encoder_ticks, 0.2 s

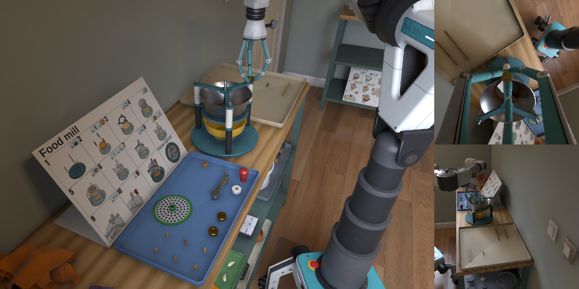R joints 53 95 -52 123 -87 89 122, 321 -394 214, 0 0 -100, 5 100 0, 20, tips 0 -16 199, 16 1 199, -11 14 199. Torso joints 450. Base. Camera 574 624 717, -11 -79 -61, -99 13 1
2655,3131,1455,3447,1057,3065,3435,20,0,-16,199,16,1,199,-11,14,199,450,0,0,2048

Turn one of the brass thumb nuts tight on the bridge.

2656,3130,1456,3447,1058,3066,3440,21,0,-17,199,16,2,199,-13,14,199,450,0,0,2048
